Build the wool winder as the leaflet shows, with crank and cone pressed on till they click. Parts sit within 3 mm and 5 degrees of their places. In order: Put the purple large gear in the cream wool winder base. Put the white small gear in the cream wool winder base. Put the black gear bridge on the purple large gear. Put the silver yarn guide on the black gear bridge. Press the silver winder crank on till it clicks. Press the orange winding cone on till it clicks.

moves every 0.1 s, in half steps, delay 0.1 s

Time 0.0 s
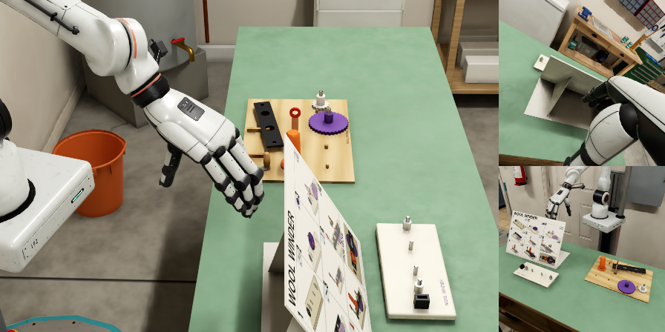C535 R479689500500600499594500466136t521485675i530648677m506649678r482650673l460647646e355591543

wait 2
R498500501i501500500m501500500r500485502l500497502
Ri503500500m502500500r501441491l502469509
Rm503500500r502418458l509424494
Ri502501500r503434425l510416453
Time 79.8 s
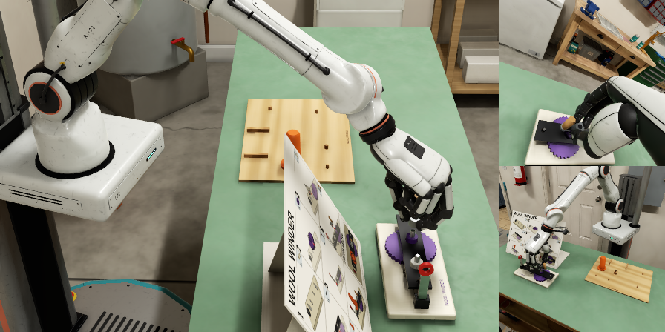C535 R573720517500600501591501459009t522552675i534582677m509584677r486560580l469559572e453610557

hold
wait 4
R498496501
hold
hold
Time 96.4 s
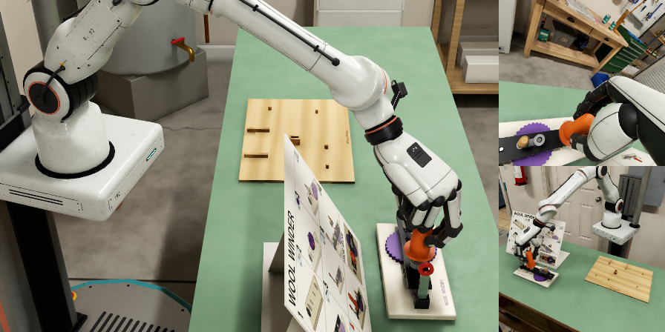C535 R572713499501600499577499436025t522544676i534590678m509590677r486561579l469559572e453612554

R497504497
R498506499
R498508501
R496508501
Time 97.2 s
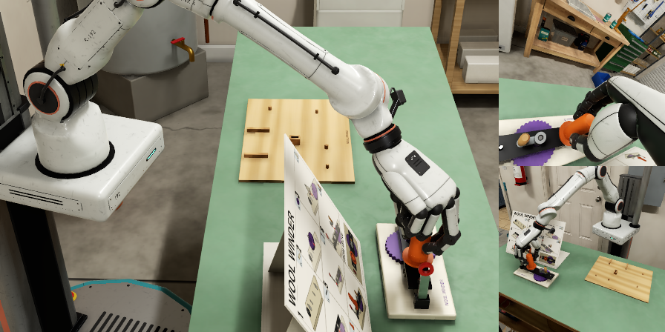C535 R572717499501600500577499436025t522544676i534590678m509590677r486561579l469559572e454613553

R498506501
R498506501
R498506501
hold
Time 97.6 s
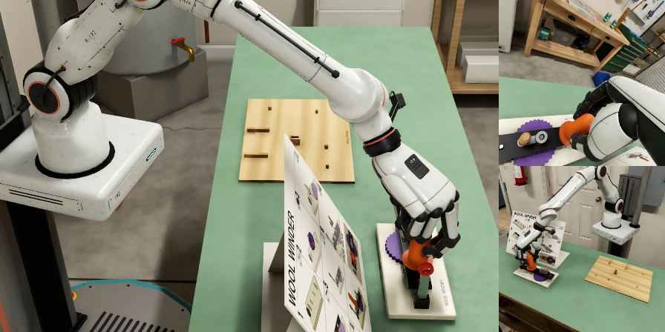C535 R572719499501600500577499436025t522544676i534590678m509590677r486561579l469559572e455613553

R498498501
hold
hold
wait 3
R498500499
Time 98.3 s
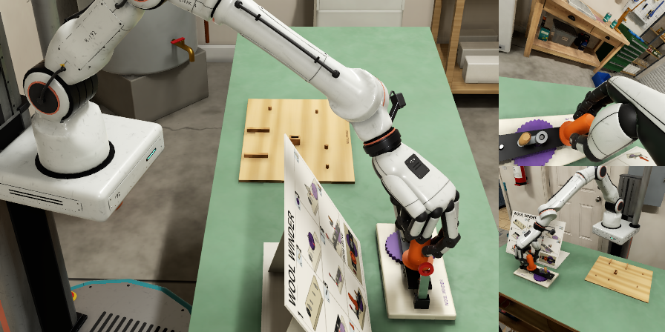C535 R572719499501600500577499436025t522544676i534590678m509590677r486561579l469559572e455613553

R498504499t505535486i496479492
R498508501
R496512501
R496516501
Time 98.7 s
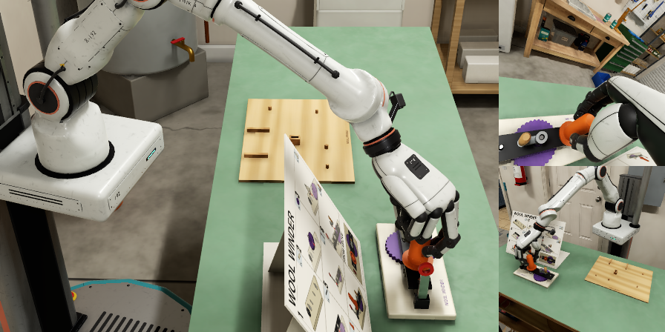C535 R572719499501600500577499436025t522544676i533590678m509590677r486561579l469559572e455613553

R498520499
R496524499
R496528501t504535487i498481494m499484494
R496532501
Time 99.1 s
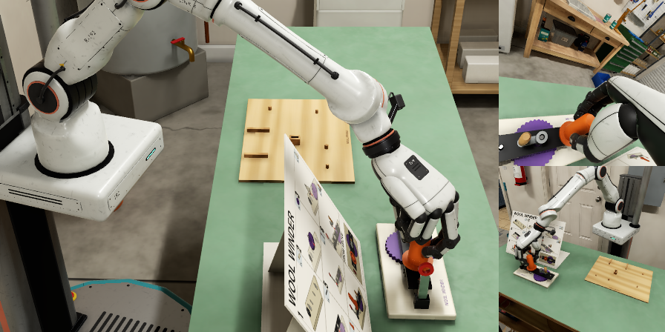C535 R572719499502600499577498436025t522544675i533590677m509590676r486561579l469559572e455614553

R496536501
R500500500500500500500
R498500501
R500502500500500500500
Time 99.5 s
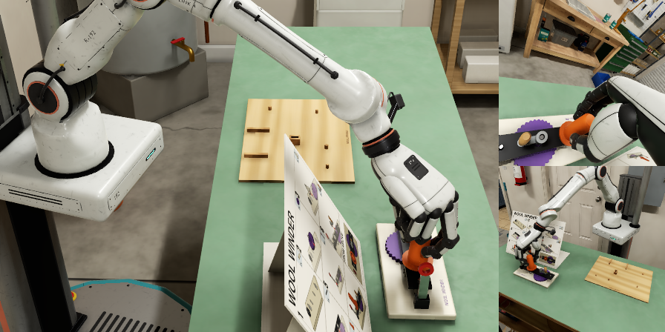C535 R572719499502600499577498436024t522544675i534590678m508590677r486561579l469559572e455614553

hold
hold
hold
R498498501
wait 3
R498498501
hold
hold
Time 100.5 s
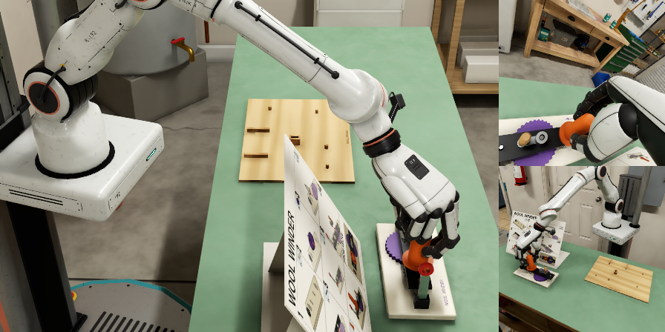C535 R572719499501600499577498436024t522544675i534590678m508590677r486561579l469559572e455613553

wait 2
Rt502518495i498490497m500492497
Rt499500500i500499500m500499500
Rt500499500i500501500m500501500r501500500l499500500
Rt500499500i500502500m500502500
Ri500502500m500502500
Rt500499500i500503500m500503500
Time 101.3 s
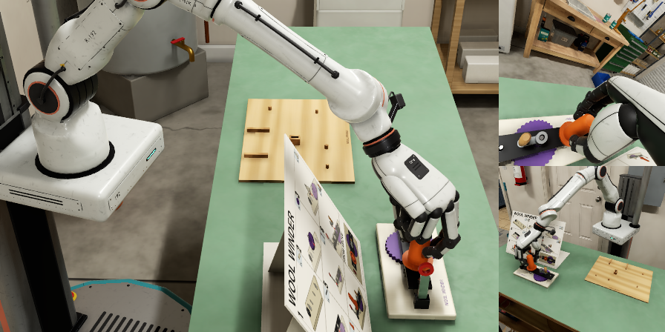C535 R572719499502600499577498436030t521541676i534592678m508592677r487561579l468559572e455613553

Rt501497500i500503500m500503500r499500500l501500500
Rt501497499
Rt500498500m500499500r499499501l501499501
Ri500501500m501500501r500499502l500500504
R498488499t499493501i500507500m501507501r500497509l501499506
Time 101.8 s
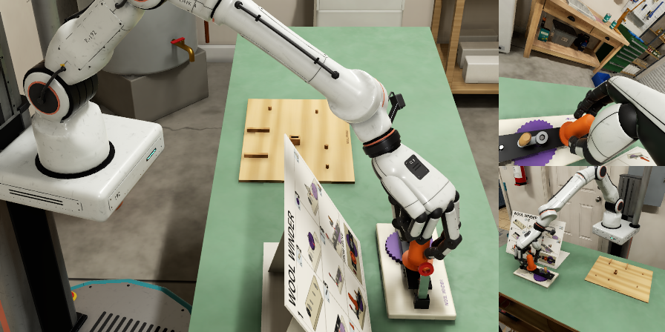C535 R572719499501600499577499436035t522538675i534595678m508594677r486561580l468559572e455613553

R496472499t500491501i500509500m501510501r500498506l502496506
R496452499t500495501i500504500m500506500l501498506
R498436501t500493500i500506500m500507500r500500503l500500504
R496420501t500489500i500510500m500510500l500501504
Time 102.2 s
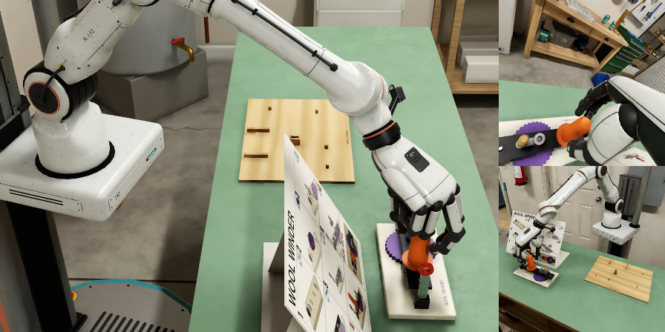C535 R572714499502600499577498436051t521530677i534603678m509603678r486558587l469556580e453612553

R489408503t500486500i500513500m500513500r500500503
R481402506r500500503l501499502
R473406508r500500503
R470412511
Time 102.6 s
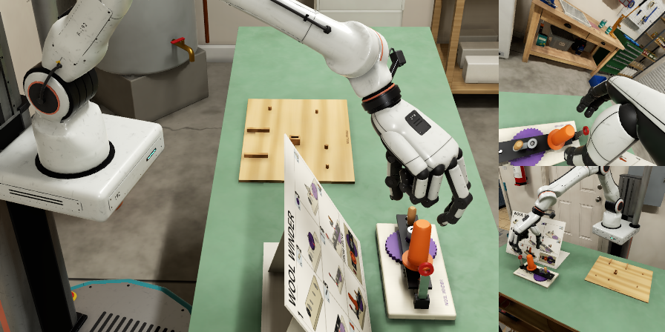C535 R570695499502600499577498436078t521517677i534616678m509616678r486558591l469556584e447606556

R470422511r500499502
R475436507
R481450506
R487468504
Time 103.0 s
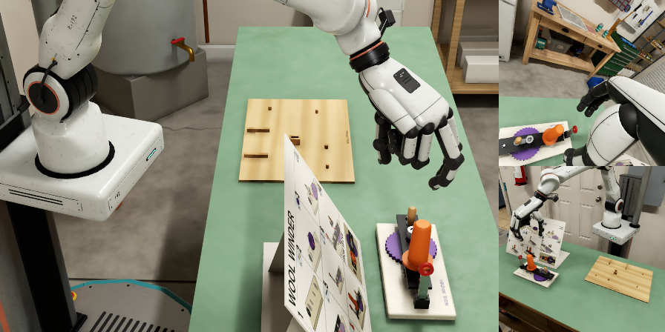C535 R564678502502600499577498436080t521515677i534616678m509617678r486557594l470556585e439601559

R492486502
hold
hold
hold
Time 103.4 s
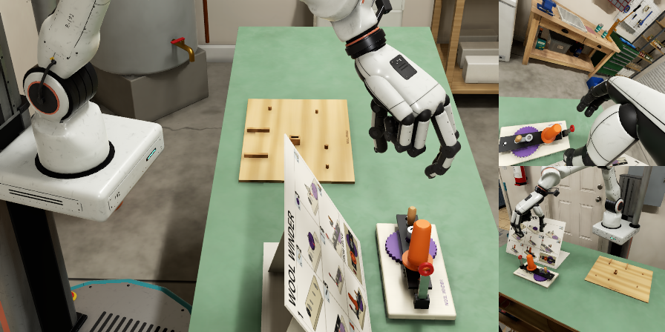C535 R562674502502600499577498436080t521515677i534616678m509617678r486557594l470556585e437600560

hold
hold
hold
R496498499
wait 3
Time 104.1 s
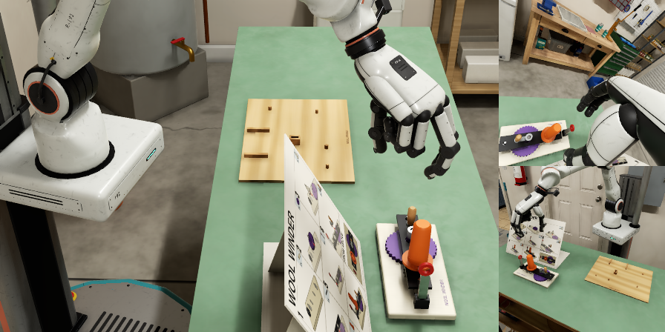C535 R562674502502600499577498436080t521515677i534616678m509617678r486557594l470556585e437600560

hold
hold
hold
R498498501
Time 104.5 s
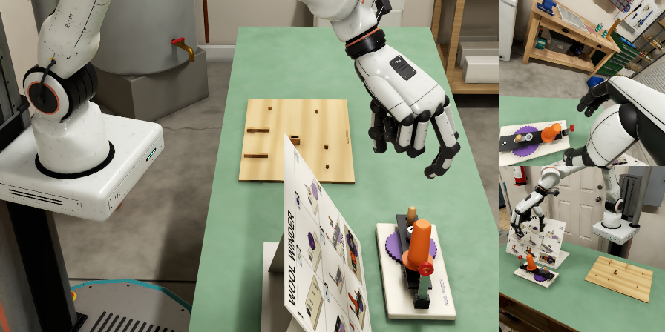C535 R562674502502600499577499436080t521515677i534616678m509617678r486557594l470556585e437600560

hold
hold
hold
hold
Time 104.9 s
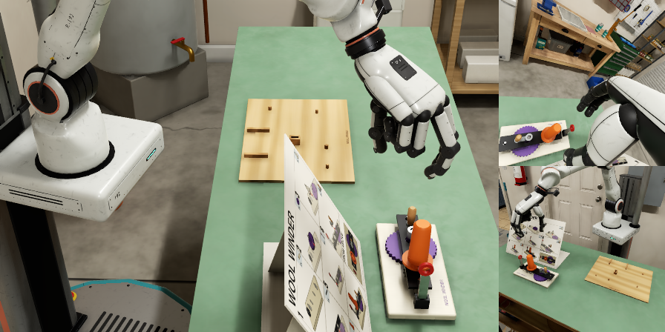C535 R562674502502600499577499436080t521515677i534616678m509617678r486557594l470556585e437600560

done
